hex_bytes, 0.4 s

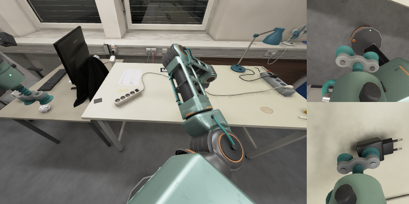R 305 591 531, -1 100 1, -53 -2 85, 0. L -308 202 192, 10 99 9, 99 -10 -7, 40. Camera 625, 0 74 68, 100 0 0

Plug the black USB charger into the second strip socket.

8087FA61D800800800FFF800800800800800800000
